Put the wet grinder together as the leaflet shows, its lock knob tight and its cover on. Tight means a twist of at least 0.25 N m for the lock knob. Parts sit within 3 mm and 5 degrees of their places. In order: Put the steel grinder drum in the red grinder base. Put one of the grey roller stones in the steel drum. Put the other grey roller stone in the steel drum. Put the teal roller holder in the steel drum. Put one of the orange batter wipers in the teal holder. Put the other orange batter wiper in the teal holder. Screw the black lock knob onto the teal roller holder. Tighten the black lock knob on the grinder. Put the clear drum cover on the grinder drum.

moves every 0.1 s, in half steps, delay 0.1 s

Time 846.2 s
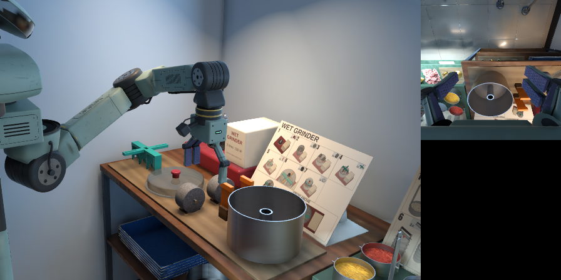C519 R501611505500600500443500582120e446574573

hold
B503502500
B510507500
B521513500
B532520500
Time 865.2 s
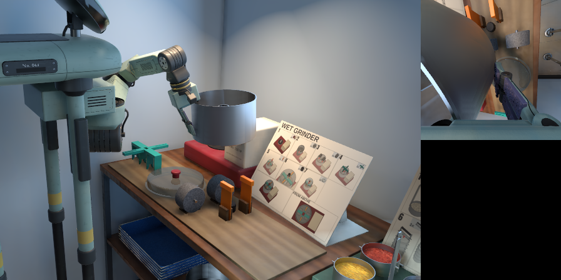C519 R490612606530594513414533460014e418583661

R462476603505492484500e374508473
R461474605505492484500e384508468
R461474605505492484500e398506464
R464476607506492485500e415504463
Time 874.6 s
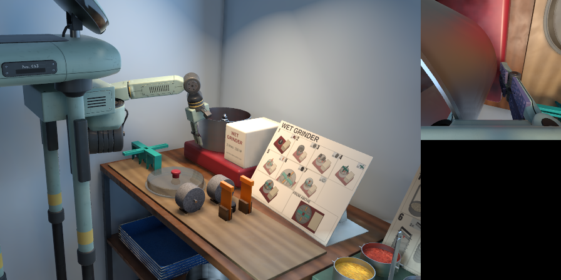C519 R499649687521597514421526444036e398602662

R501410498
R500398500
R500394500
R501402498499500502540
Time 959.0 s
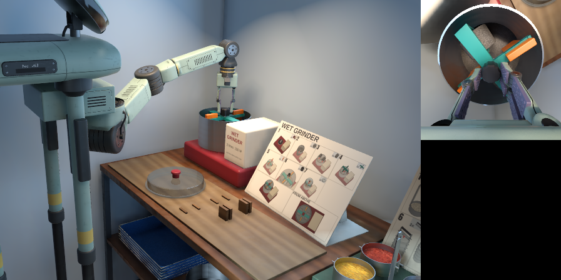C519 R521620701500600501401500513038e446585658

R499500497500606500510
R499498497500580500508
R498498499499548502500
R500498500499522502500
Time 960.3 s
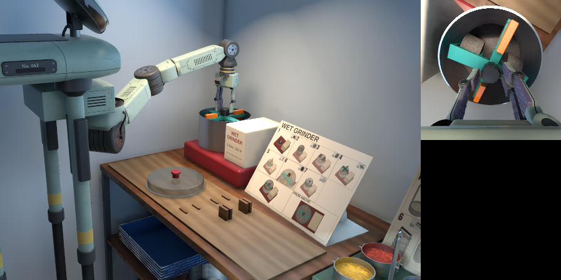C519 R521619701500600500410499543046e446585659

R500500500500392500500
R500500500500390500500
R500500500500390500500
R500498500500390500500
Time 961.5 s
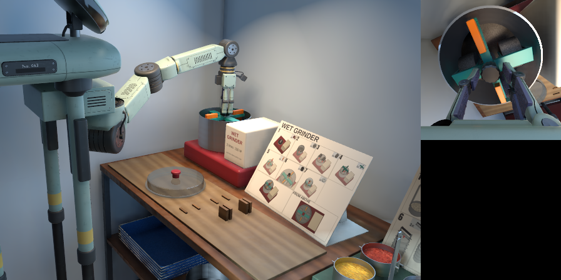C519 R521619701500600499534499406046e446583658

R500500500500392500500
R500500500500390500500
R500500500502392501500
R500500500500390500500
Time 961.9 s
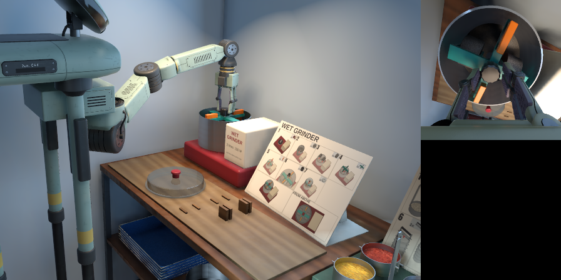C519 R521619701500600499590499457046e446582658

R500500500500390500500
R499500502500390500500
R500500500500392500500
R500500500500392500500
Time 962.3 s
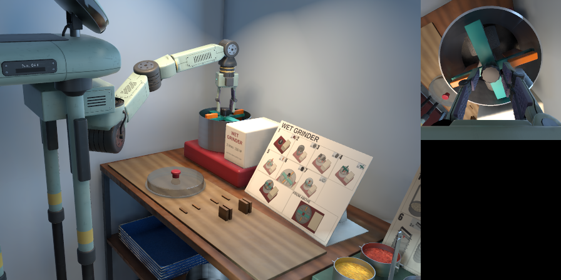C519 R521619701500600500594500533046e445581657

R500500500500392500500
R500500500500390500500
R500500500500392500500
R500500500500398500484
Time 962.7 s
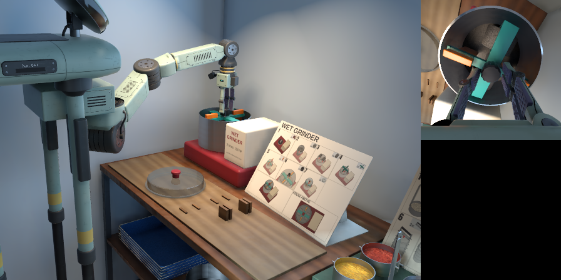C519 R521619701500600500543500590046e445579657

R500500500500422500500
R500500500500452500500
R500498500500480500500
R500498500500494500500
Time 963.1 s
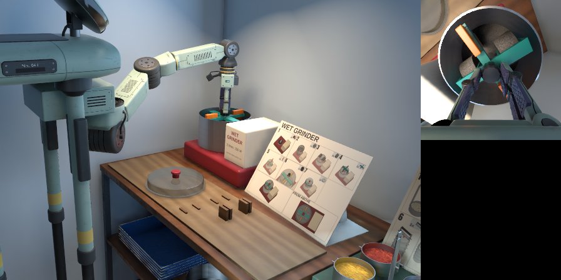C519 R521619701500600500496500600038e445578656

hold
hold
R500498500500500500490
hold
hold
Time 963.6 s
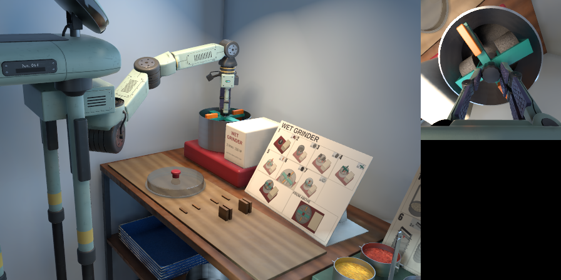C519 R521619701500600500495500600038e445578656

R500498500500544500500
R500498500500588500500
R500498500500608500500
R500498500500610500500
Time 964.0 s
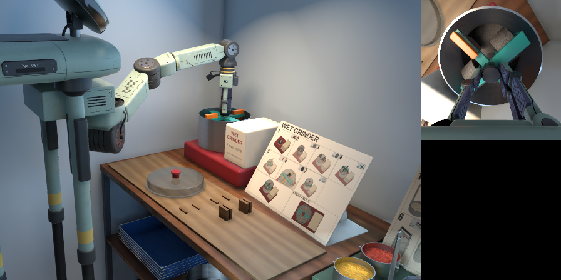C519 R521619701500600500524500597038e445578656

R500498500500608500500
R500498500500610500500
R500498500500610500500
R500498500500608500500
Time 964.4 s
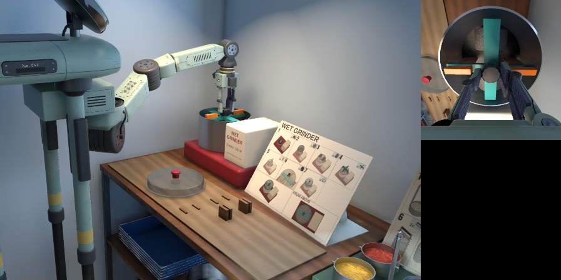C519 R521619701500600500586500550038e445580657

R500498500500610500500
R501498498500610500500
R501498498500610500500
R501498498500610500500
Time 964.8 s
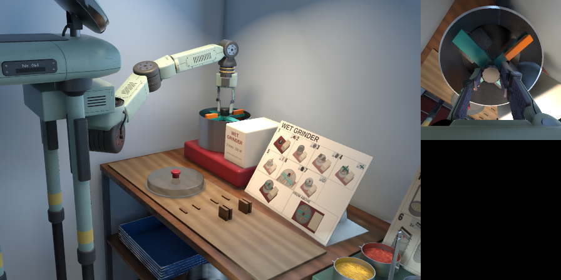C519 R521619701500600500597500475038e445581658

R501498498500610500500
R501498498500608500500
R501498498500608500500
R501498498500610500500
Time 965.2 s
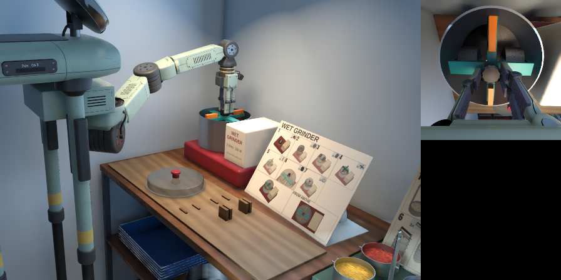C519 R521620701500600500551500414038e445583658

R501498498500612500500
R499498497500612500500
R499498497500612500500
R499498497500610500500
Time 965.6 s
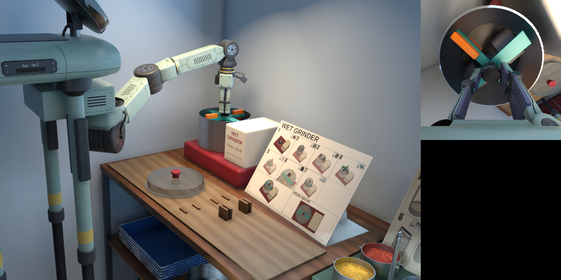C519 R521620701500600500475500403038e446584658

R499498497500610500500
R499498497502610501500
R498496499502608501500
R498496499500610500500
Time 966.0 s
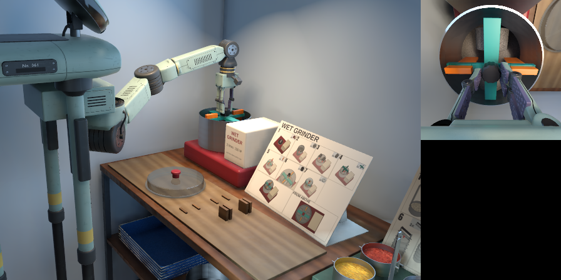C519 R521620701500600500414500450038e446585658

R498496499500610500500
R498496499500610500500
R498496499500610500500
R500496500500606500510
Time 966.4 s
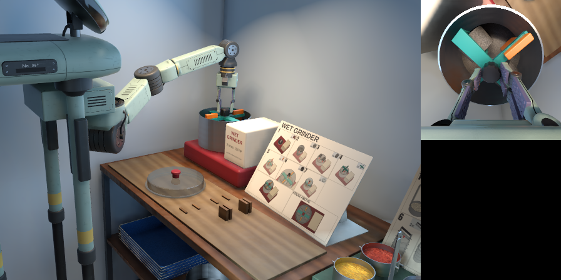C519 R521620701500600500406500534038e446586659

R500496500500580500508
R500498500500548500500
R500502500500520500500
hold
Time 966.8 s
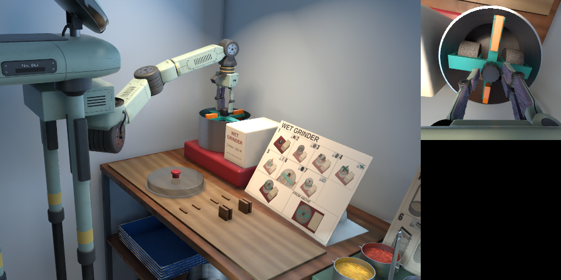C519 R521619701500600500434500575046e446586659

hold
hold
hold
R500500500500456500500
R500500500500414500500
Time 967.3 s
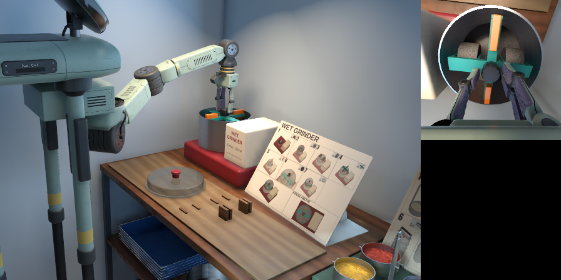C519 R521619701500600500432500573046e446586659

R500500500500394500500
R500500500500392500500
R500500500500388500500
R500500500500390500500
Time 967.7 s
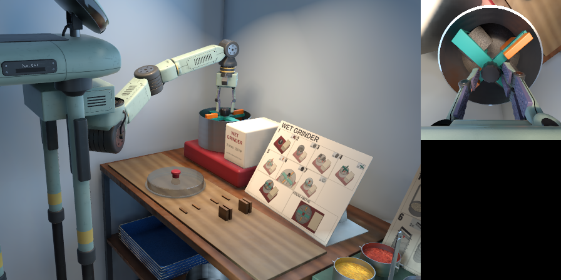C519 R521619701500600500400500506046e446585659

R500500500500392500500
R500500500500394500500
R500498500500390500500
R498498499500392500500
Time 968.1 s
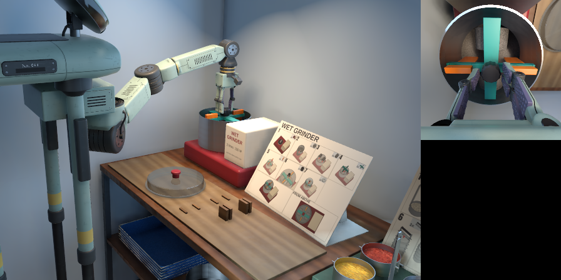C519 R521619701499600500425499434046e446584658

R499500497500390500500
R500502500500390500500
R500500500500390500500
R500500500500390500500e497502501
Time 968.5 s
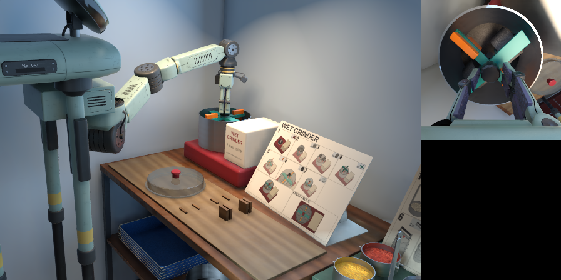C519 R521619701499600500494500400046e446583658

R500500500501392498500
R500500500500390500500
R500500500500390500500
R500500500500390500500
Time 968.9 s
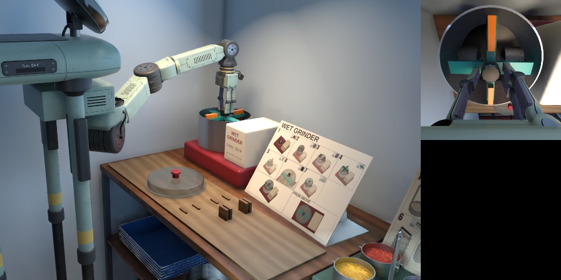C519 R521619701500600499567500426046e446583658

R500500500500392500500
R500498500500390500500
R500498500500390500500
R500500500500390500500
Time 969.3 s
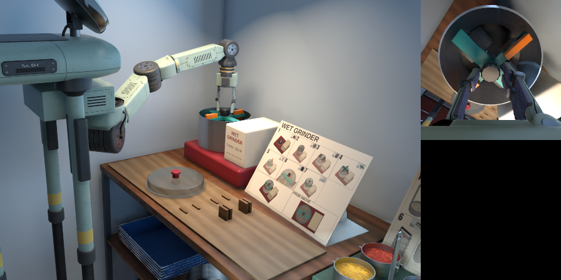C519 R521619701500600500600500505046e445581657

R500502500500392500500
R500500500500392500500
R499500502500392500500
R500498500500390500500
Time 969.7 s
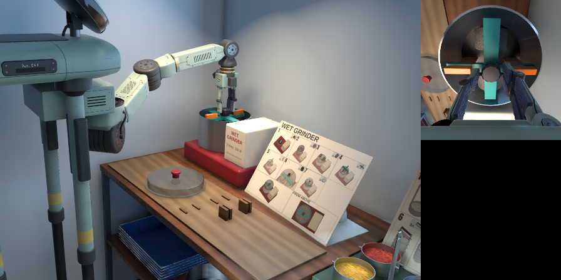C519 R521619701500600500567500574046e445579657

R500500500500392500500
R500500500500396500485
R500500500500424500500
R500500500500452500500
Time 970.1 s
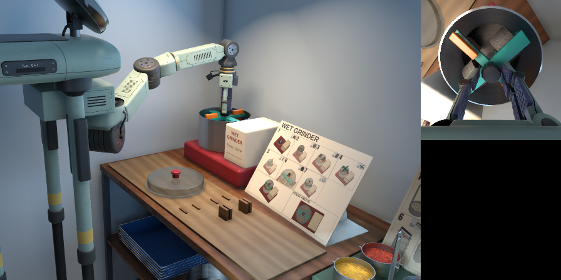C519 R521619701500600500509500600044e445578656

R500500500500480500500
hold
hold
hold
R500500500500500500490
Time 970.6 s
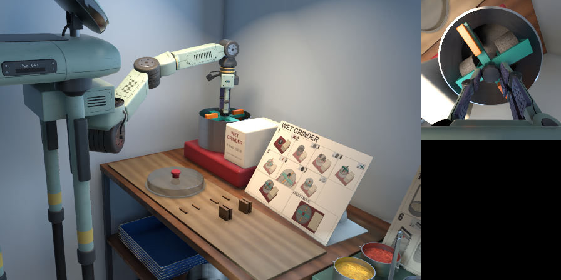C519 R521619701500600500495500600038e445577656

hold
hold
R500500500500544500500
R500500500500588500500
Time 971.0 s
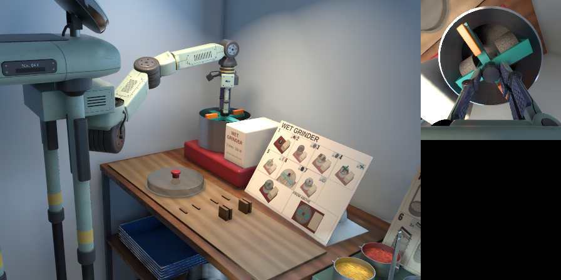C519 R521619701500600500506500600038e445578656

R500500500500608500500
R500500500500610500500
R500500500500610500500
R502500501500610500500
